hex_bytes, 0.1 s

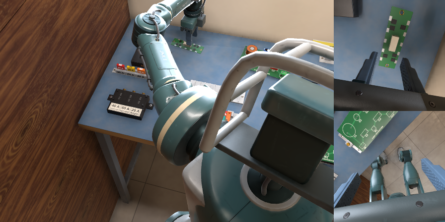R 421 747 415, 0 100 0, 66 0 -75, 110. L 62 922 978, 0 100 1, 42 -1 91, 42. Base. Camera 1827, -3 82 57, 100 4 0

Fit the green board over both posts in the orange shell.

80080080080080080000084881084D8007FF820B63800800800
